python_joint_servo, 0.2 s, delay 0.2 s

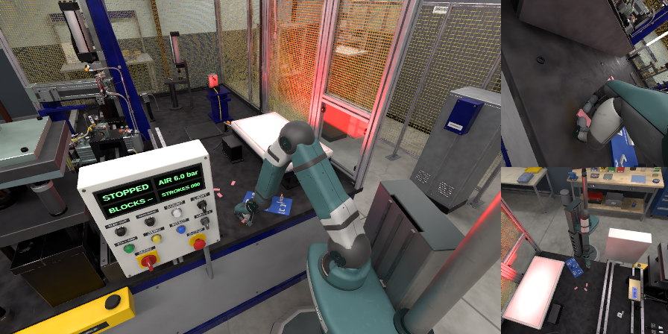R joints 54 35 129 -22 -12, 345 -374 -2, -9 -9 -99, 72 -69 0, 4, tips 18 32 107, 18 59 108, 6 44 68. Torso joints 646. Base. Camera 357 414 871, -5 -81 -58, -100 7 -1
arm.servo_j([0.935, 0.606, 2.258, -0.376, -0.217])
arm.gripper.move(0.004)
arm.move_thumb(0.018, 0.032, 0.107)
arm.move_index(0.018, 0.059, 0.108)
arm.move_middle(0.006, 0.044, 0.068)
torso.move(0.646)
base.move(0.000, 0.000, 0.000)

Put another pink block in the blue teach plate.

arm.servo_j([0.956, 0.582, 2.271, -0.379, -0.204])
arm.gripper.move(0.001)
arm.move_thumb(0.018, 0.033, 0.105)
arm.move_index(0.018, 0.056, 0.107)
arm.move_middle(0.006, 0.043, 0.067)
